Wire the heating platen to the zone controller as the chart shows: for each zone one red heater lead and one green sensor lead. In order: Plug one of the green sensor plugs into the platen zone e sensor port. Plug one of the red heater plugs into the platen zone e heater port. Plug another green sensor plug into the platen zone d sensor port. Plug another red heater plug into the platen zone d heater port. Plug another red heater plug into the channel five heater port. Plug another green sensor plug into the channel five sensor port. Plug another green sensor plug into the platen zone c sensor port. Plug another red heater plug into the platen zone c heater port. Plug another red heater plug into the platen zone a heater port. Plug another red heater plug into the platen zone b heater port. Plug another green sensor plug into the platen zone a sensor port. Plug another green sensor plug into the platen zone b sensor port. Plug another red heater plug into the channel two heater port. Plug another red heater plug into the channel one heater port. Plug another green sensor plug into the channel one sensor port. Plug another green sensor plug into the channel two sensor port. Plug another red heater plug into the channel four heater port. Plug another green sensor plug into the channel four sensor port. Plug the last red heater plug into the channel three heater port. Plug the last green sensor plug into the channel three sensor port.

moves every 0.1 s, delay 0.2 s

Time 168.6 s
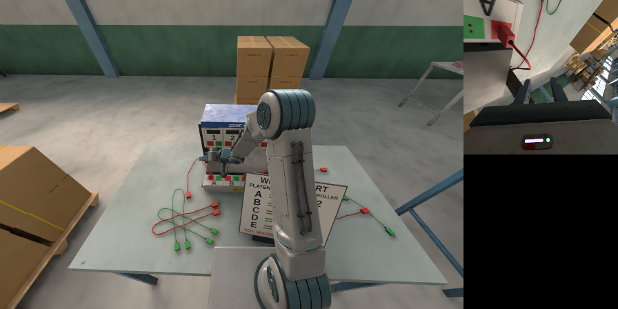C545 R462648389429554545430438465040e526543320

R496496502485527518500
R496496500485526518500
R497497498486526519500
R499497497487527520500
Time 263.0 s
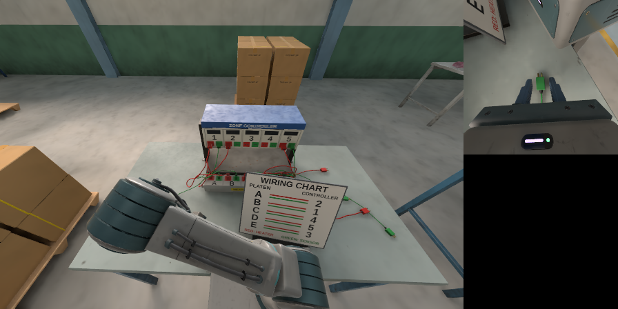C544 R475687302554581477461500408035e460563277

R500507500
R500504500
R500502500
R500501500500500500465
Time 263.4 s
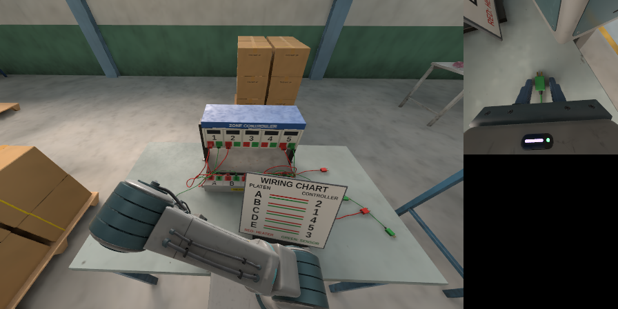C544 R476691302554581477461500408035e458565277

hold
hold
hold
hold
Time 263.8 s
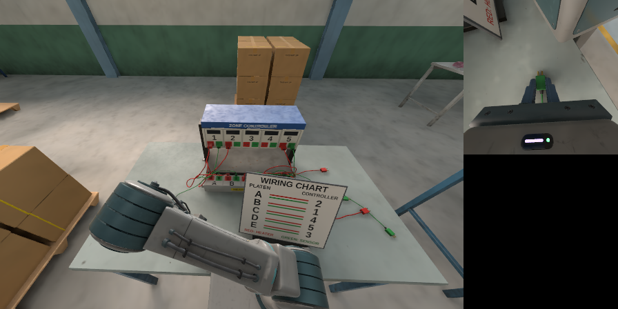C544 R475691302554581477461500408019e458565277

R501497500
R501493500
R500486500
R500480500
R500478500
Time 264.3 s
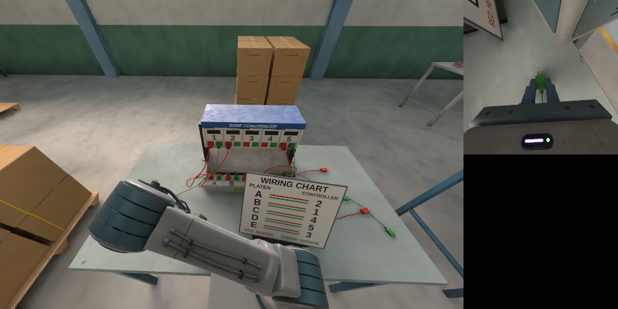C545 R475688302554581477461500408019e460563277

R501480500
R501488500
hold
hold
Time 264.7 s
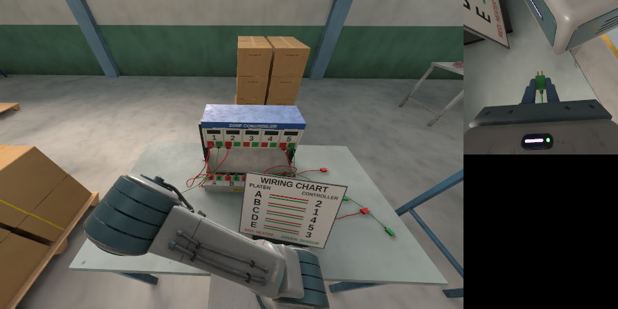C544 R476680302554581477461500408019e464557275

hold
R500500500
R500499501
R503492505498497501500
R506484511497493502500
R511473519495487503500
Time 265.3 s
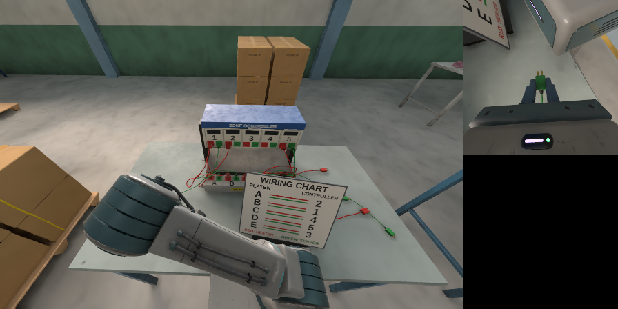C544 R476679303554581477462500408019e465556275

R515465525493482503500
R517462531493479504500
R518464535494477505500
R518467538495476506500
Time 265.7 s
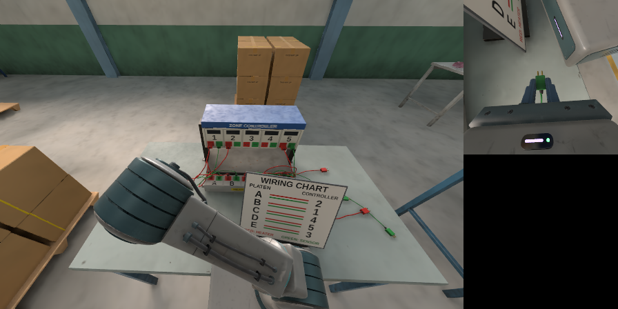C544 R482665314554582484487489401019e475546277

R518470541496475507500
R517472544497474507500
R517474545499473507500
R517476546500472506500
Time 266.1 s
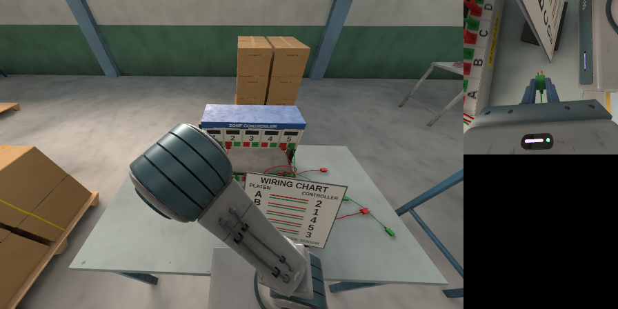C544 R489653329550587496521483404019e490536280

R517476546501472506500
R516477547502471505500
R516478548503470504500
R515479549505469504500
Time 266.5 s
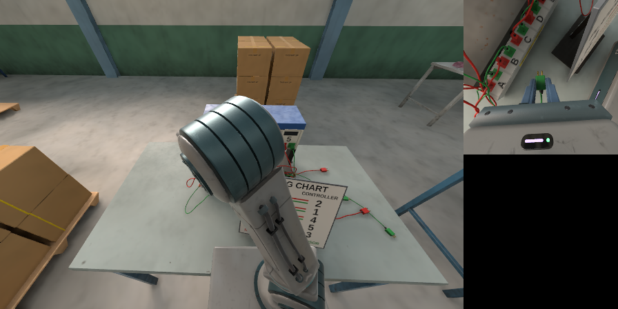C545 R496642349539591514560487421019e504530282

R514480550507469503500
R514483551510468501500
R512487552512468500500
R510495550514471501500
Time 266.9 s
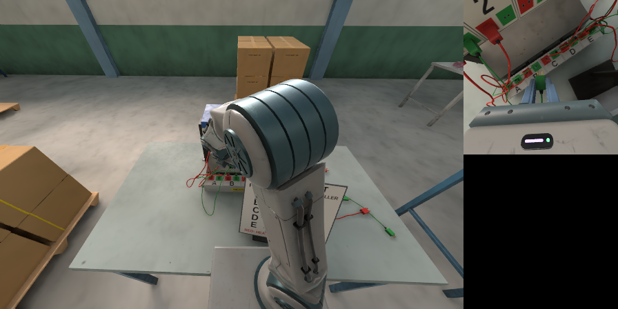C544 R503633371522590537590495457019e514527284

R509503545513476501500
R506510532508486501500
R502514520
R499512510
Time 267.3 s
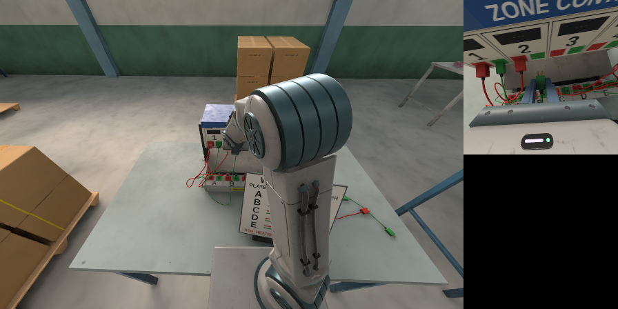C544 R508632391504582558600499495019e517528291

R499507505
R500503502
hold
hold
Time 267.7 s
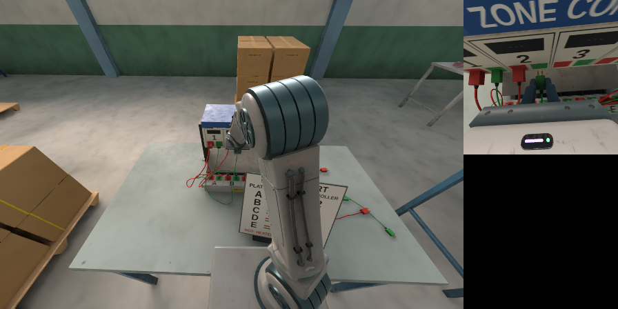C544 R508636395502581559600500496019e516530296

hold
hold
R500500501501500500500
R499500502
R499500503501500500500
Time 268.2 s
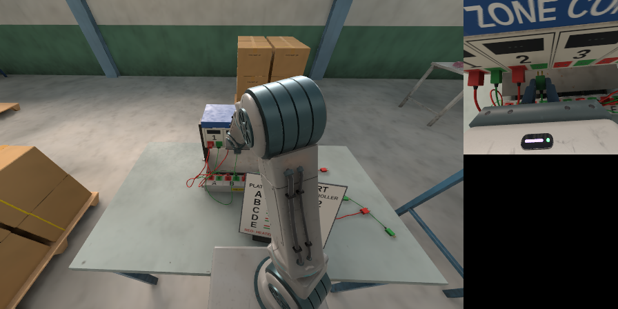C544 R508636395502581559600500496019e515530295

R501500504
R501500505
R500500505
R500500505
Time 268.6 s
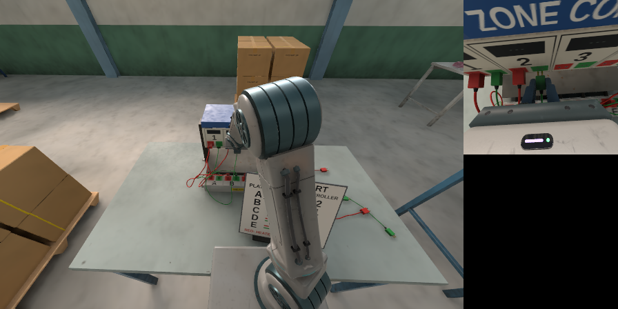C544 R508636397502580560600500496019e515531297

R500500506
R500500506
R501500507
R501500508
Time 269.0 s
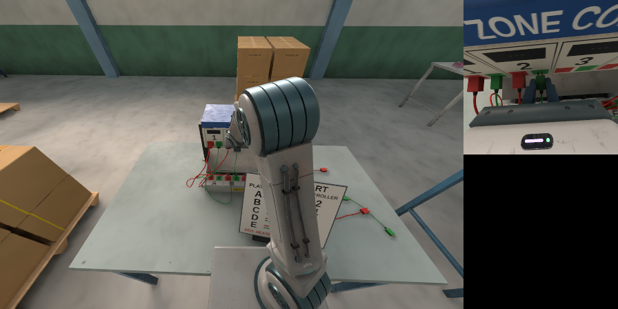C544 R508636399502580559600500496019e515532299

R501500509
R500500510
R500500511
R500500511
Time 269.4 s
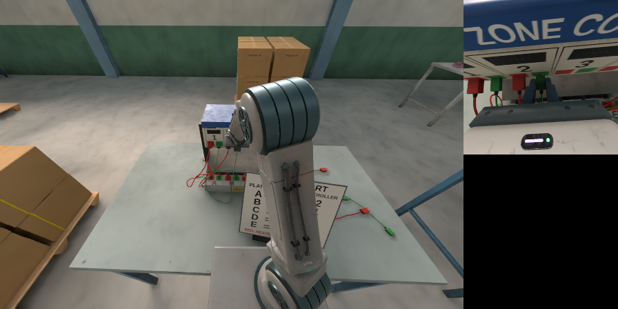C544 R508636401502581559600500496019e516532300

R500500511
R501500513
R501500515
R500501503500500500500
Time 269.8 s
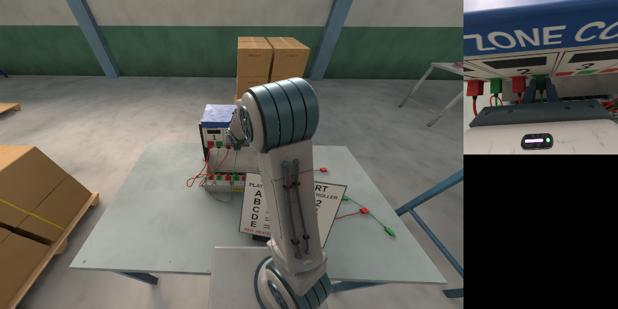C544 R508636402503581558600500496019e517532302

R500501503502500500500
hold
hold
hold
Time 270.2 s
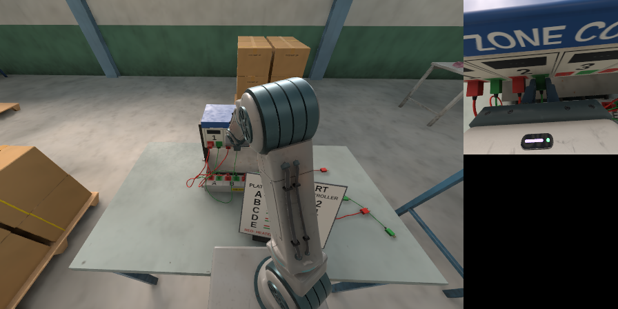C544 R508636401503581559600500496019e516532300

hold
R501500506
R501500508502500500500
R501500505
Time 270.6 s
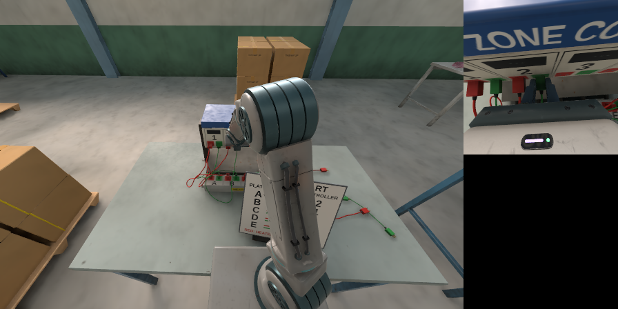C544 R508636401503581558600500496019e516532301

R501500500
hold
R501500499
R501500500500500500500
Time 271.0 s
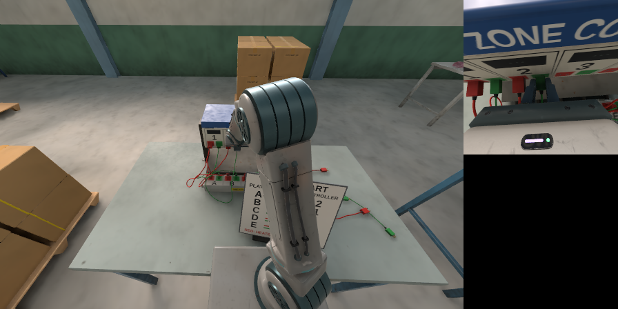C545 R508636401503580560600500496019e515532299

hold
hold
R501500500500500500510
hold
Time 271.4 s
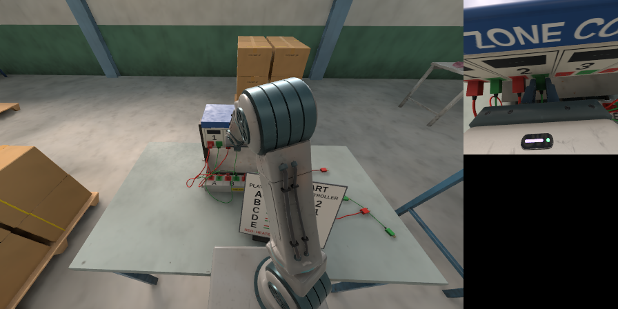C544 R508636401502580560600500496019e515532299

hold
hold
R500499499
R500495497
R500490494
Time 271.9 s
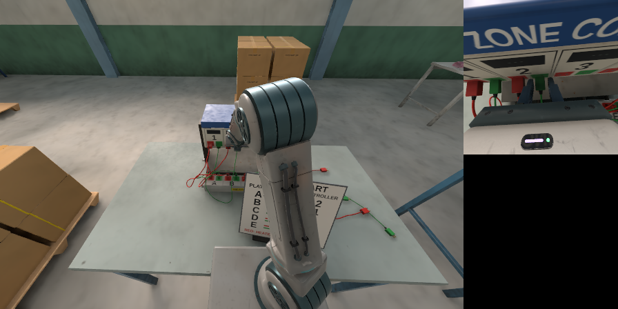C544 R508636401502580560600500496029e515532299

R500481490
R501476487
R510482490500501501500
R523494496499503502500
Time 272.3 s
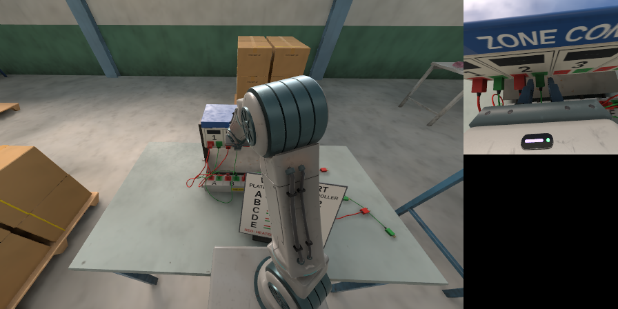C545 R508630397502580560600500496029e519529292

R541507504498505502500
R556514506498507502500
R565513504497509502500
R568506500496510501504
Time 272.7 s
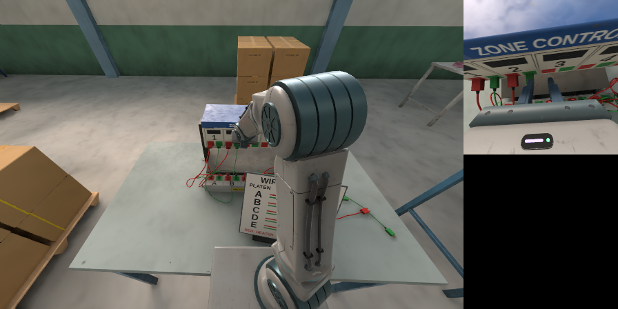C544 R521629396504581558600502490029e527528294

R569498496494512500500
R570493493493513500503
R570491491492515500500
R570493489491517499504
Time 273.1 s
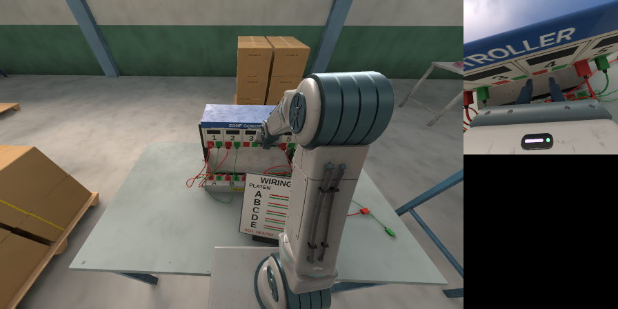C544 R551631395512585551596502474036e538528296

R569498489491519499500
R569504491491521499500
R570513495492523498500
R568521500494524497500
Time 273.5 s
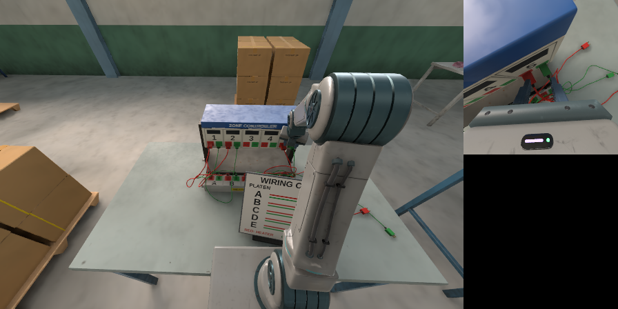C544 R585629390525591532584496446040e544530301

R563528505496525497500
R559534509498524496500
R555540514500523496500
R550545517503522496500
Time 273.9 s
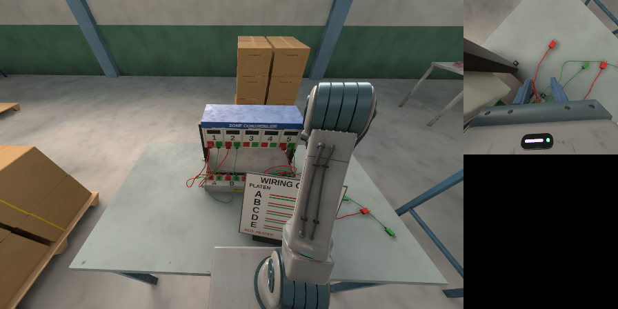C544 R610639391535592516562490422040e549543320

R546548518505521496500
R542549518507519496500
R536547517508517497500
R530543514508514497500
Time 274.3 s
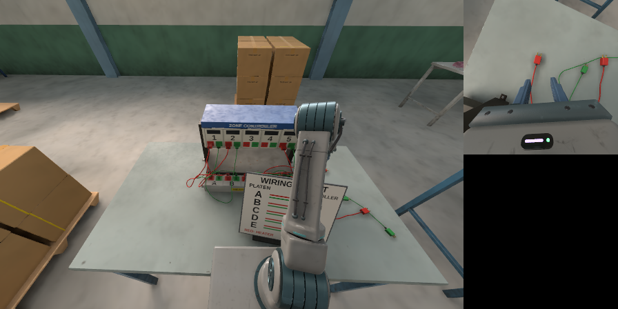C545 R632659397544590506533490406040e557565338

R521531510506509498500
R512519507504505499500
R505509504503503499500
hold
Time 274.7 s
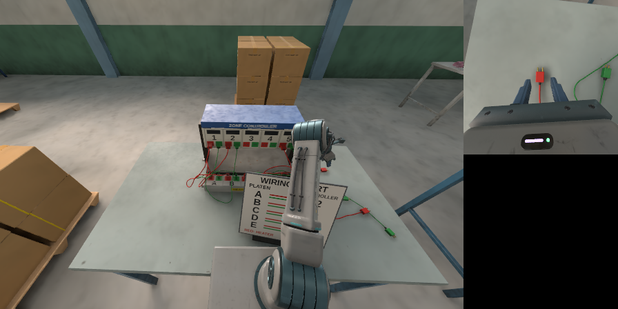C545 R644675402548588505515498401040e563580345

hold
hold
hold
R501506500500501500500
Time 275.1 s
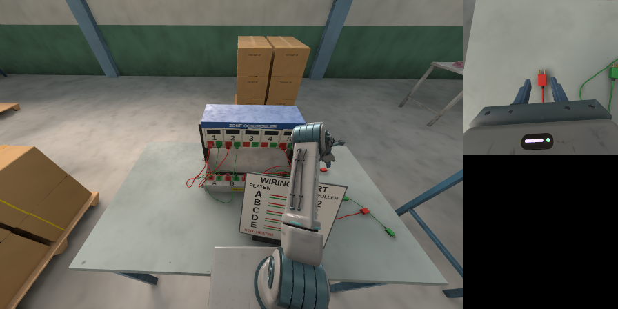C544 R644676403548587506513500401040e562580345

R502514499500502500500
R503519499500504500500
R504520499500504500500
R503517499500503500500
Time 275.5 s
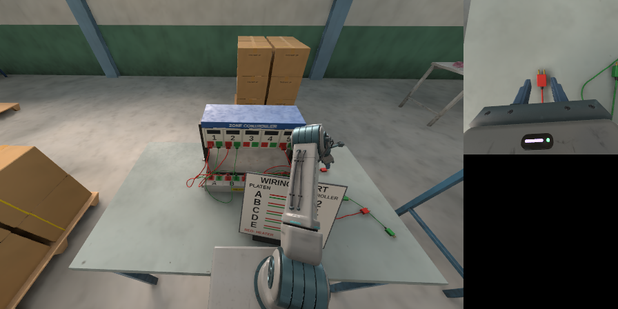C544 R645681403548587505510500400040e563585347

R502515499
R500513500500501500500
R500512500
R500508500
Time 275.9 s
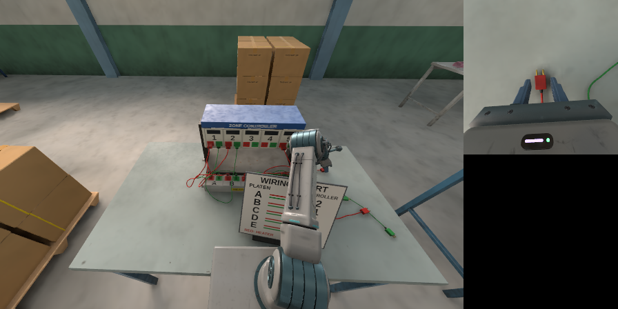C544 R646688403549587503506500400040e564590348

R500505500
hold
hold
R500500500500500500460
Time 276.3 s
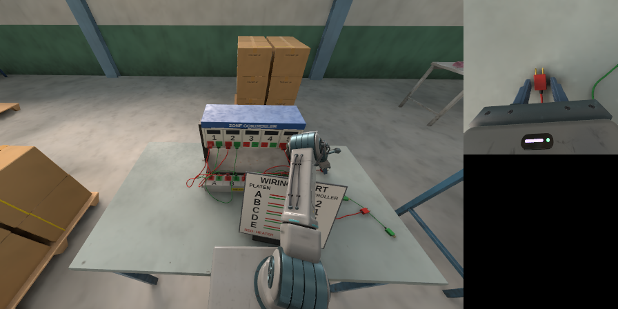C545 R646691403549587503506500400040e564592349

hold
hold
hold
R500499500
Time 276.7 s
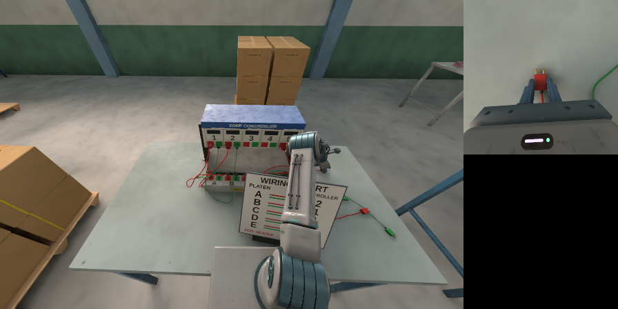C544 R646691403549587503506500400024e564592349

R500496500
R500491500
R500485500
R500481500
R500479500
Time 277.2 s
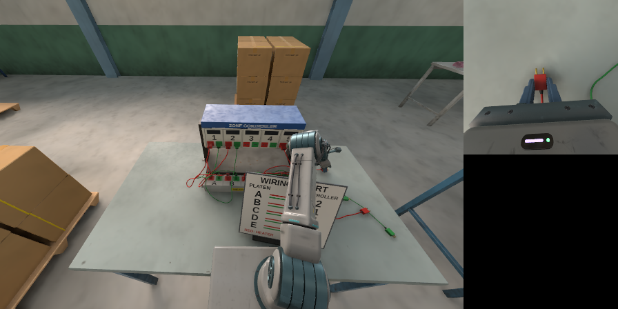C545 R646687403549587503506500400024e564590348

R500480500
R500488499
hold
hold
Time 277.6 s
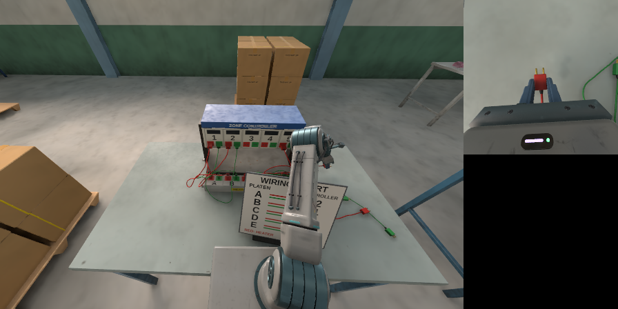C544 R646679403549587503506500400024e563585347

hold
R493492499499498501500
R485482497499497503500
R477469494498494504500
R472460491497491504500
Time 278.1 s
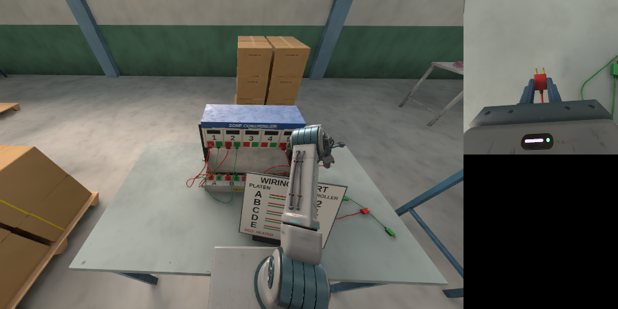C545 R644677402548588503508499400024e562580345

R470455490497489503500
R470454489498488503500
R469456486498486503500e490453467
R466458485498484503500
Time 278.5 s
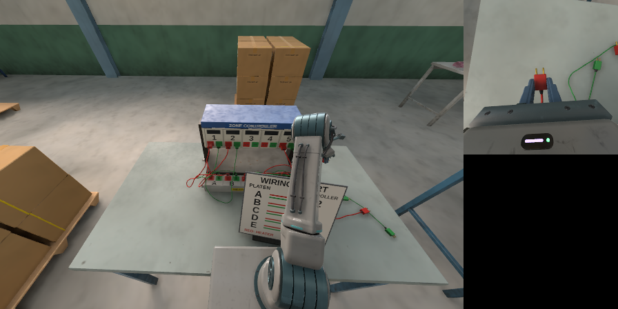C545 R632660399542590507522497403024e555561336

R461462485498482503500
R457466486498480503500
R454469487499479503500
R452472488500479502500
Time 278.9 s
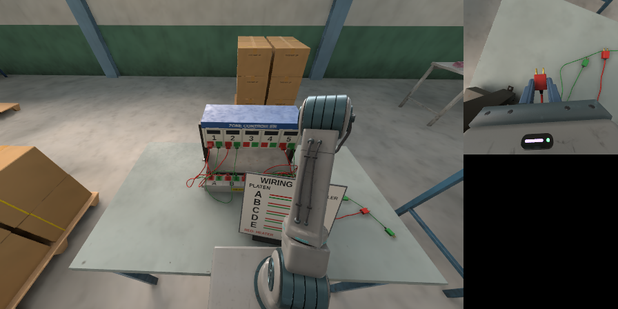C544 R616643392536592515547496412024e550543319

R450476491500478502500
R447479494501477501500
R446484495502477501500
R444489496502477501500
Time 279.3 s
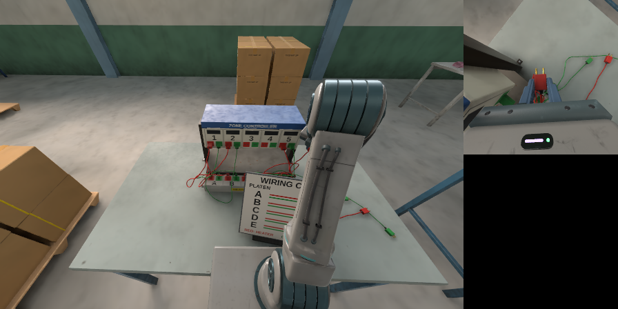C544 R595631388527593525573498432024e545531303

R443495498503477500500
R442500500503477500500
R442504500504477500500
R444507500505478500500
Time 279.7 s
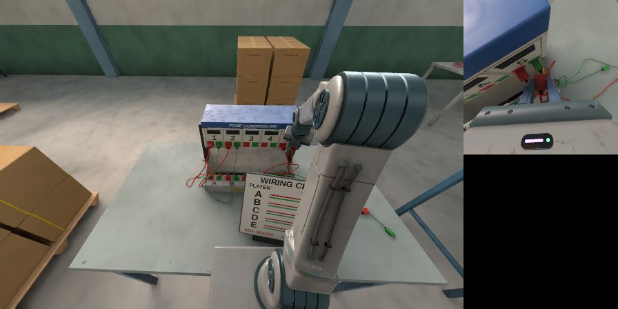C544 R570627387516591537592500461024e541527292

R452510501505481499500
R462512504505485499500
R479515509503491500500
R494515512
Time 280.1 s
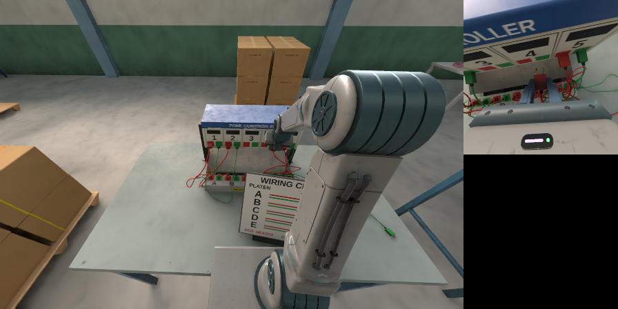C544 R547631388505588547600499491024e539526291

R500512511
R501507506
R500502502
hold
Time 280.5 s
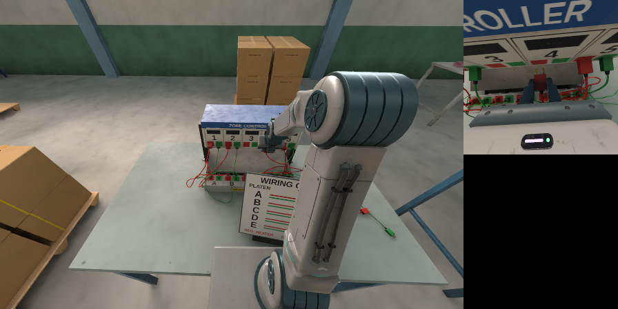C545 R544636392502588548600500496024e540528297

hold
hold
R500500500
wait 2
R500500501501500500500
R501500502
R501500503501500500500
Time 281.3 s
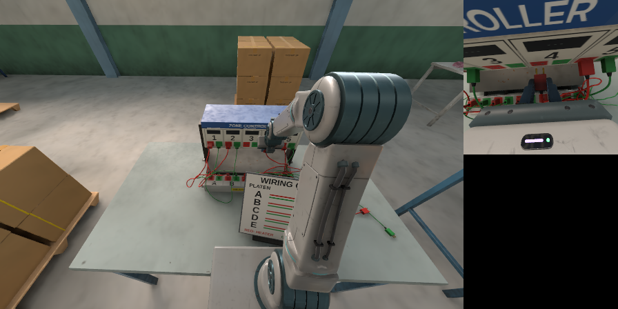C544 R544637392502587548600500496024e540528297

R500500504
R500500505
R500500505
R500500505
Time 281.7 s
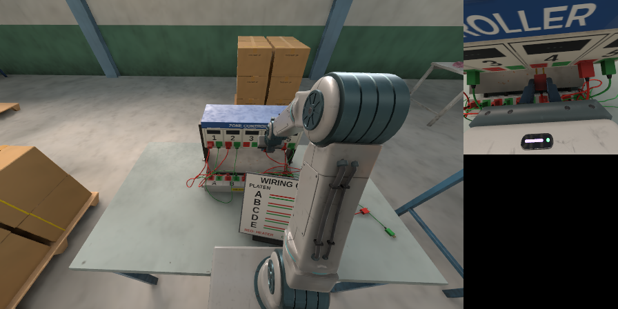C544 R544637394502587550600500496024e540529298

R500500505
R501499506
R501499507
R501499508
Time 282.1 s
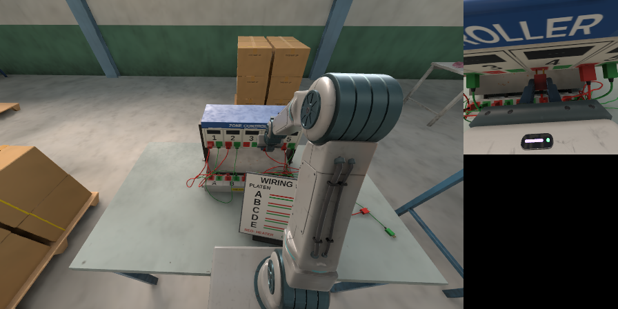C544 R544637396502587549600500496024e540530300

R501499508
R501499508
R501499510
R501499511
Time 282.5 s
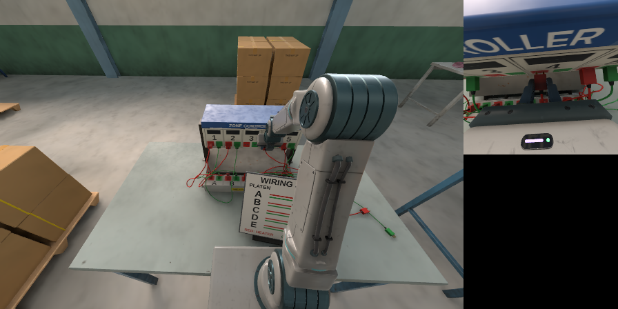C544 R544637398502588548600500496024e540530302

R501499512
R501499511
R501499513
R501499515
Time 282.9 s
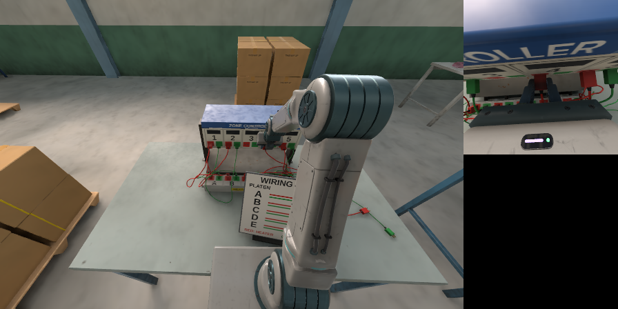C544 R544637399502588548600500496024e541531303

R500501503500500500500
R500500503502500500500
hold
hold
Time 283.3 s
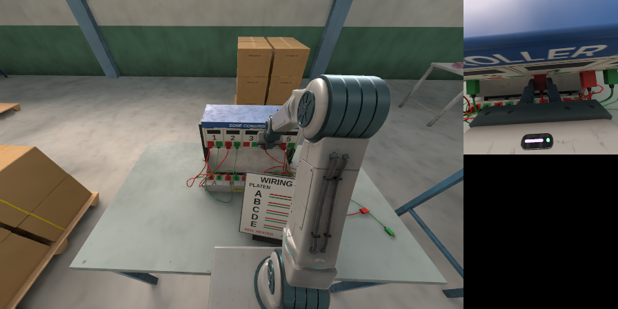C544 R544637398502588547600500496024e540531302

hold
hold
R501499506503500500500
R501499508
R501499505
